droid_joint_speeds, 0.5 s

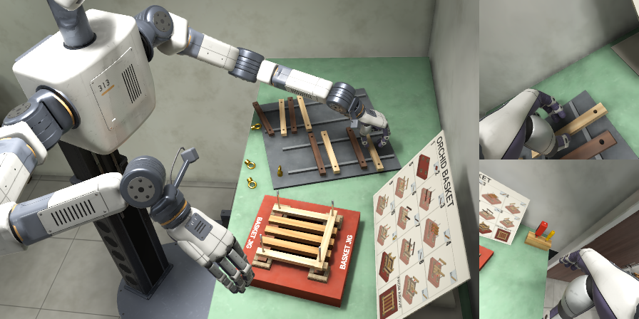R joints 106 61 -93 102 -105 71 -136, 599 -301 428, 0 0 -100, 100 0 0, 96, tips 15 -12 123, 21 106 124, 4 106 125, -13 107 122, -28 104 102. L joints 31 39 -26 64 19 -57 47, 639 478 63, 1 0 -100, -82 -58 0, 26, tips 15 -26 125, 24 -67 125, 7 -67 126, -10 -41 66, -22 -39 60. Torso joints 840. Base. Camera 968 -679 1198, -43 57 -70, 86 49 -12

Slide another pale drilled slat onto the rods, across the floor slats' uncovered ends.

[0.00, 0.00, 0.00, 0.00, 0.00, 0.00, 0.00, 0.00, 0.000, 0.000, 0.000, 0.000, 0.000, 0.000, 0.000, 0.000, 0.000, 0.000, 0.000, 0.000, 0.000, 0.000, 0.000, 0.01, -0.07, -0.02, -0.16, -0.06, 0.11, 0.01, 0.86, 0.000, -0.012, 0.000, 0.000, 0.010, 0.000, 0.000, 0.013, 0.000, 0.000, 0.000, 0.000, 0.000, 0.000, 0.000, 0.000, 0.000, 0.000, 0.000]
